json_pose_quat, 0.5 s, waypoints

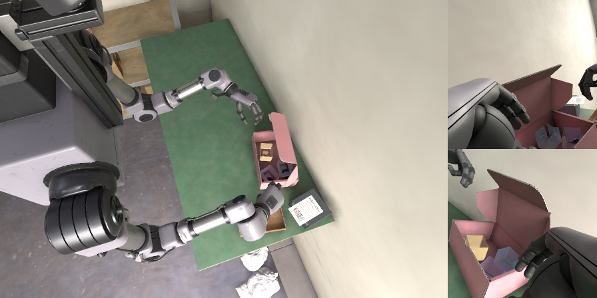R 474 -163 140, 15 36 -92, 89 35 28, 34, tips 15 22 125, 23 71 125, 5 71 125, -11 40 66, -27 38 59. L 511 119 203, 8 -60 -80, -74 51 -45, 32, tips 15 -23 124, 22 -69 125, 5 -70 125, -11 -40 66, -27 -38 59. Base. Camera 267 -379 1057, 10 43 -90, 95 -30 -3
{"right": {"position": [0.474, -0.163, 0.140], "rotation": [0.036, -0.533, -0.822, -0.196], "gripper": 0.034, "thumb": [0.015, 0.022, 0.125], "index": [0.023, 0.071, 0.125], "middle": [0.005, 0.071, 0.125], "ring": [-0.011, 0.040, 0.066], "little": [-0.027, 0.038, 0.059]}, "left": {"position": [0.511, 0.119, 0.203], "rotation": [0.094, 0.394, -0.863, 0.302], "gripper": 0.032, "thumb": [0.015, -0.023, 0.124], "index": [0.022, -0.069, 0.125], "middle": [0.005, -0.070, 0.125], "ring": [-0.011, -0.040, 0.066], "little": [-0.027, -0.038, 0.059]}, "base": [0.000, 0.000, 0.000]}

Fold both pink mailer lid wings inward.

{"right": {"position": [0.471, -0.169, 0.160], "rotation": [-0.158, -0.304, -0.929, -0.138], "gripper": 0.031, "thumb": [0.015, 0.023, 0.125], "index": [0.023, 0.070, 0.125], "middle": [0.005, 0.070, 0.125], "ring": [-0.012, 0.040, 0.066]}, "left": {"position": [0.525, 0.143, 0.203], "rotation": [-0.116, 0.156, -0.946, 0.260], "index": [0.022, -0.070, 0.125], "middle": [0.005, -0.069, 0.126], "ring": [-0.011, -0.040, 0.067], "little": [-0.027, -0.038, 0.060]}}
